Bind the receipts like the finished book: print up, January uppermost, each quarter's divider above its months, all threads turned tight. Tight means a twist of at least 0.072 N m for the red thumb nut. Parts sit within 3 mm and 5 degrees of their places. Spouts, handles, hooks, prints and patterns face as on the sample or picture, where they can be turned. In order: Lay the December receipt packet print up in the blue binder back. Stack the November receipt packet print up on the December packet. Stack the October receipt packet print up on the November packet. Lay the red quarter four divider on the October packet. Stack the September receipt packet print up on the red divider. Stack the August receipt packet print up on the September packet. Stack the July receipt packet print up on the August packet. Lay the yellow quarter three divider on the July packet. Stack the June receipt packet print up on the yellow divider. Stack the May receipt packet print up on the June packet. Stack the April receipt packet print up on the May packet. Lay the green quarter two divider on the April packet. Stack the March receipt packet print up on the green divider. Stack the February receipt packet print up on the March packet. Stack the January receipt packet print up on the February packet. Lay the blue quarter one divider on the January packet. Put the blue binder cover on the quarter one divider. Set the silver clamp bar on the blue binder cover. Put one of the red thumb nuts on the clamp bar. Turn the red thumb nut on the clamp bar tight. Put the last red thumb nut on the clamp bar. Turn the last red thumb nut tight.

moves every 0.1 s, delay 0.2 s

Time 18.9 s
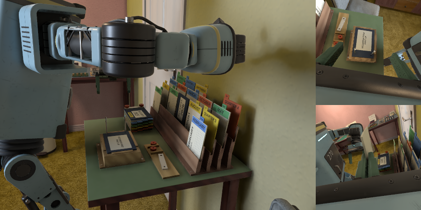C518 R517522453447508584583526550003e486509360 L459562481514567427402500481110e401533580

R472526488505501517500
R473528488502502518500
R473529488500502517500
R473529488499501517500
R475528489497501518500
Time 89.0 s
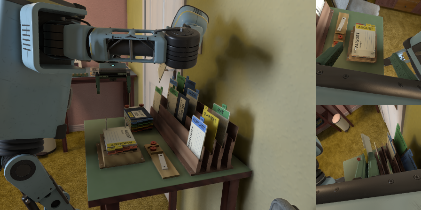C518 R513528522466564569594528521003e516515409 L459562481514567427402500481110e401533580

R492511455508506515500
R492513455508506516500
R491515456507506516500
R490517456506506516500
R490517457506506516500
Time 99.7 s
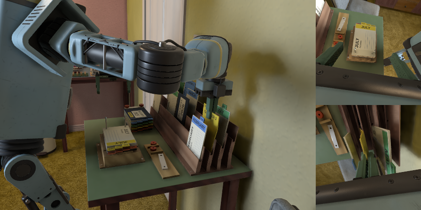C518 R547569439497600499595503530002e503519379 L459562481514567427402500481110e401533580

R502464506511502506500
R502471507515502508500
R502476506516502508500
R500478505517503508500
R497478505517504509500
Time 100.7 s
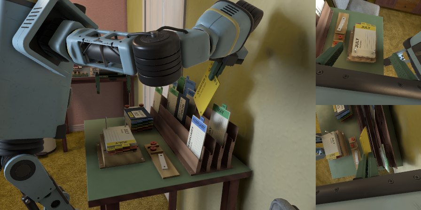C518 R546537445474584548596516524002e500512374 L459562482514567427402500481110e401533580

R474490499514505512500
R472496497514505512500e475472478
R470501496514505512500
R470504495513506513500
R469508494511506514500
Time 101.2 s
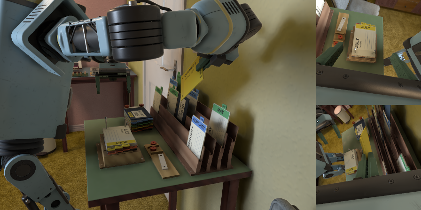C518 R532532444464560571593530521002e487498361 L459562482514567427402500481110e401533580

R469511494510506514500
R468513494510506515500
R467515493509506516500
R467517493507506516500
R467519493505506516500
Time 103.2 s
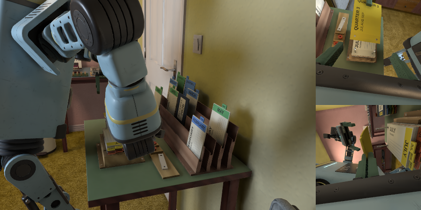C518 R472574436470508595507600494002e482498358 L459562481514567427402500481110e401533580

hold
R500500500
hold
R499501504
R497502509500501500500
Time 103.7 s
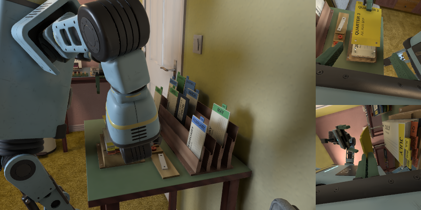C518 R472576437471509595503600492002e482499358 L459562481514567427402500481110e401533580

R495503512
R496505511
R497506508
R499506504
R500505501
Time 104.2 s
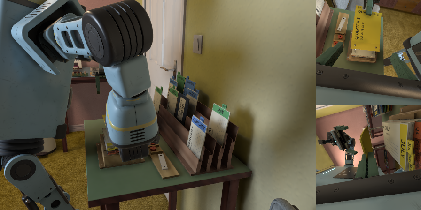C518 R470577442472509595503600492002e485503359 L459562481514567427402500481110e401533580

R499504499
R499503499
R500503500
R501503501
R502503500
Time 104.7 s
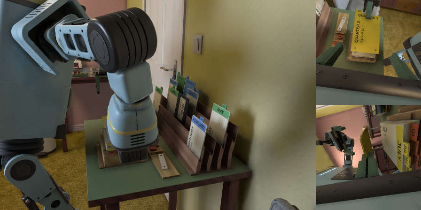C518 R470580442472509595503600492002e486505360 L459562481514567427402500481110e401533580

R502503499
R500503498
R499506498
R499511500
R500510500
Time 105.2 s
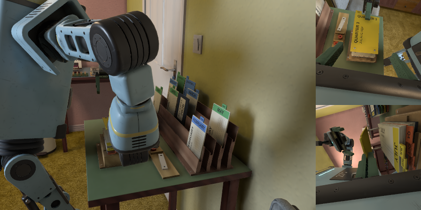C518 R470582442472509596503600492002e487506360 L459562482514567427402500481110e401533580

R500505500
hold
hold
R500507499500500500522
R501513497
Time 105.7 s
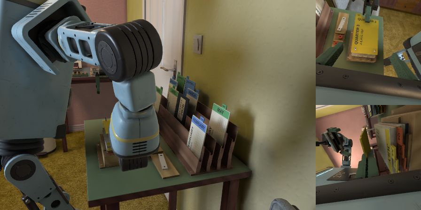C518 R470585442472509595503600492002e488509361 L459562481514567427402500481110e401533580

R504512489
R507507480
R508501476500499499500
R510495479500497497500
R514487498499493492500
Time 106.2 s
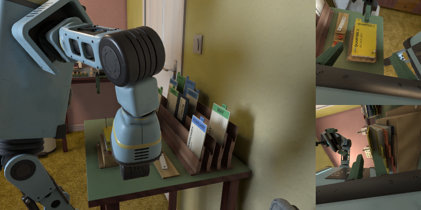C518 R472590435471509595503600492024e489510362 L459562481514567427402500481110e401533580

R516480518499490488500
R515480530499489487500
R514483534499489486500
R512485535499489486500
R512486536498489486500
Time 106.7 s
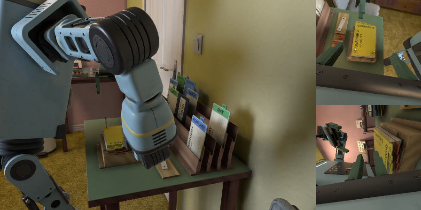C518 R479581441459517589523597492024e487504360 L459562482514567427402500481110e401533580

R512486537498489486500
R511487537498489486500
R511488537497490486500
R510489537497490486500
R510489537497490486500
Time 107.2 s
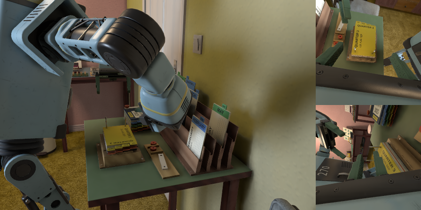C518 R486574461447533578549587496024e492509365 L459562481514567427402500481110e401533580

R510489537497491485500
R509490537497491485500
R509491536496491485500e522514531
R509492536496491485500
R509492537496491485500
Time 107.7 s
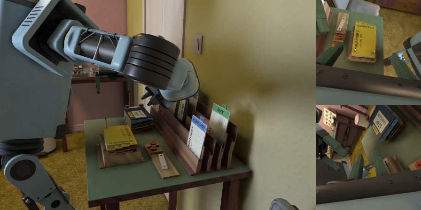C518 R491569482445553565571570503024e502518377 L459562481514567427402500481110e401533580

R508493537496492485500
R508492537496493484500
R508493537495493484500
R508494537495493484500
R508495537495493484500
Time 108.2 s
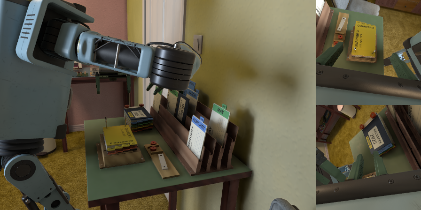C518 R497564502455573552588547511024e513522401 L459562481514567427402500481110e401533580

R508496536495493484500
R507497536495494484500
R507498536495494484500
R507499536495494483500e500486547
R506500536495495483500e497485546
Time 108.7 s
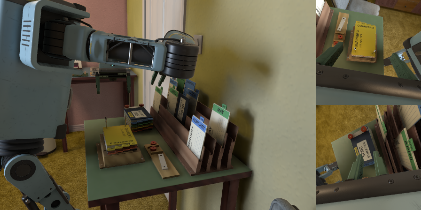C518 R501562522473588539596521520024e517518428 L459562481514567427402500481110e401533580

R506503536495496483500
R505508535496496484500
R503516529497497488500
R500525520498498493500
R498529509
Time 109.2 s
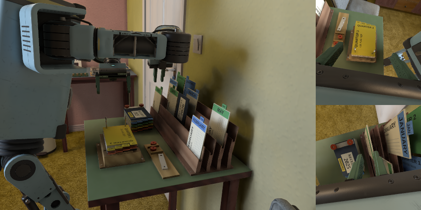C518 R505564542498596529596493529024e514513452 L459562482514567427402500481110e401533580

R497527502
R497522499
R498515499
R498508499
hold
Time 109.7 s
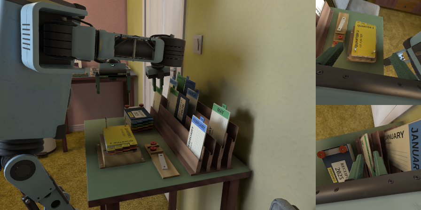C518 R504578546502596527595490530024e512520455 L459562481514567427402500481110e401533580

hold
hold
R500500500500500500476
hold
hold
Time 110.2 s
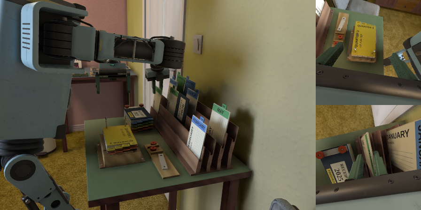C518 R503579545502596527595490530021e512520455 L459562481514567427402500481110e401533580

hold
hold
hold
R501493500
R501482500
R500470501
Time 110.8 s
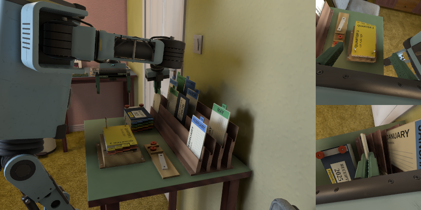C518 R503579545502596527595490530003e512519455 L459562481514567427402500481110e401533580

R500461500500501501500
R501459495502502504500
R501463487506504509500
R501473480508507514500
R500481476508508515500e509502461
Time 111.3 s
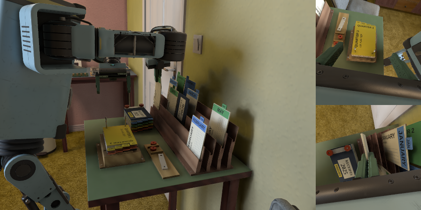C518 R504561544498595530596493527003e514512450 L458562482514567427402500481110e401533580

R498488474508507515500e507505458
R496491473509507515500
R496494472509508516500
R497495471508508516500
R497497470508507515500
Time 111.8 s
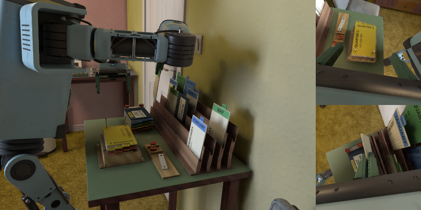C518 R502552530479586547598517514003e518516426 L459562482514567427402500481110e401533580

R495498470508507515500
R495499469508508515500
R495500469508508514500
R495501468508508515500
R495502468507508515500
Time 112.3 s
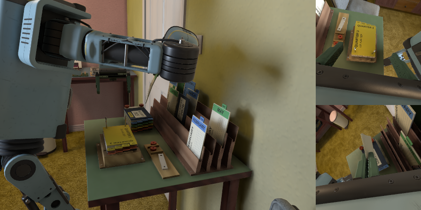C518 R500551513465568564590543504003e513520400 L459562482514567427402500481110e401533580

R495502467507508515500
R493503466508508515500
R493504465508508515500
R493505465507508515500
R493506465507509515500
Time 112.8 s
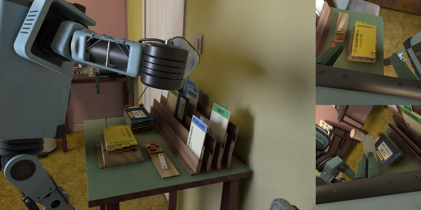C518 R496552495460547579575566498003e501516375 L459562481514567427402500481110e401533580

R492507465507509515500
R491507464506508515500
R491507462506509515500e476483480
R491508462507509515500e478486483
R489509461507509515500e480487486
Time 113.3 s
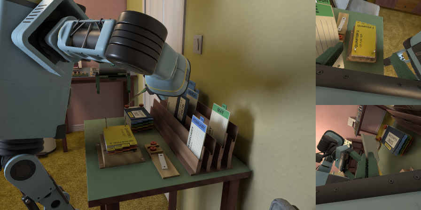C518 R492555475464526590552585497003e487503361 L459562481514567427402500481110e401533580

R488512460506509515500
R488512461506509514500
R486515460505509515500
R483517459505509515500
R480522462505509515500
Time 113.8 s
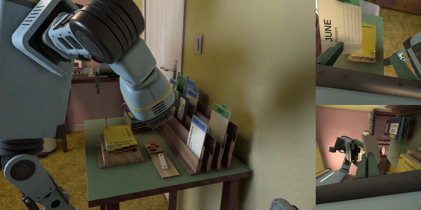C518 R486561453478506597526597500003e479498356 L459562481514567427402500481110e401533580

R475526469504509515500
R476525480503507513500
R483519495502505509500
R490511503501502505500
R496504503
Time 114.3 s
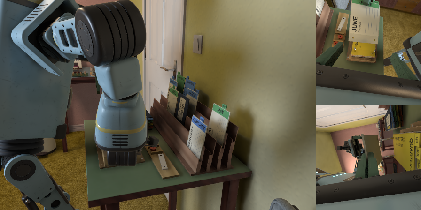C518 R474573437495494600500600506003e484505358 L459562481514567427402500481110e401533580

R499501501500500500500
hold
R500500500
R499502503502500501500
R497507508506502502500
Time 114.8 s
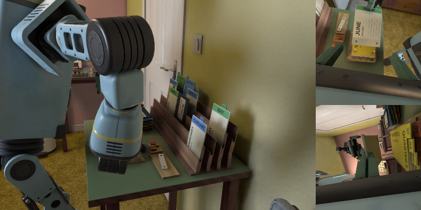C518 R472575438496493600498600506003e485506359 L459562481514567427402500481110e401533580

R496509511506502502500
R497507511503501501500
R498505508
R499506504
R499506501
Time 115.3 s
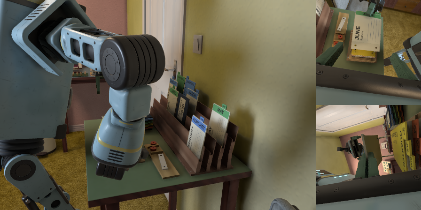C518 R471578442499486599496599514003e490515364 L459562481514567427402500481110e401533580

R499504500
R500503500
R500502501
R501502501
R502503500
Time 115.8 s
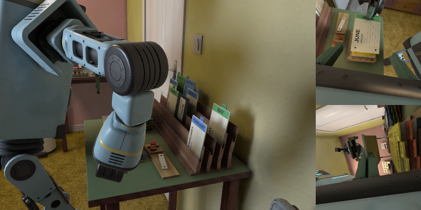C518 R471581443499487599496599513003e491518365 L459562481514567427402500481110e401533580

R502503498
R500503498
R499506499
R499511500
R499510500
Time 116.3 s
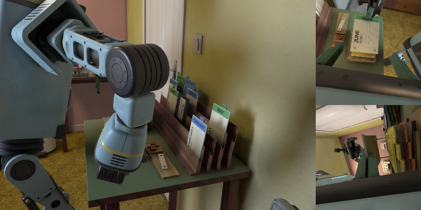C518 R471582442499487599496599513003e492520366 L459562482514567427402500481110e401533580

R500505501
hold
R500500500
hold
R500500500500500500521
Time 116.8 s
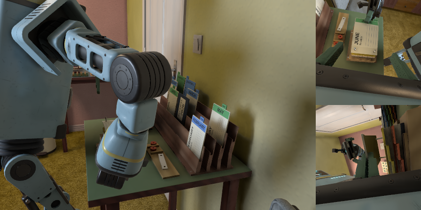C518 R471586443499487599496599513003e493522368 L459562481514567427402500481110e401533580

hold
hold
hold
R500500500498500499500
R500500500493500498500
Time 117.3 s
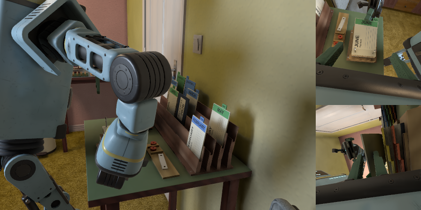C518 R471586443499487599496599513024e493522368 L459562481514567427402500481110e401533580

R500503498490500497500
R501508496491500497500
R503509490493500498500
R506506481
R508502476498499498500
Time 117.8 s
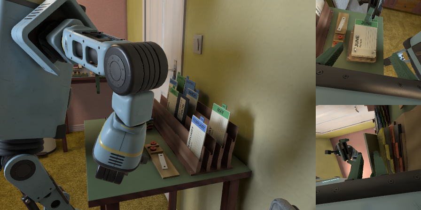C518 R471588441498500600500600500024e490516364 L459562481514567427402500481110e401533580

R508498474497498496500
R508492477494496494500
R509487480491493491500
R512483484490491488500
R514483487490491487500
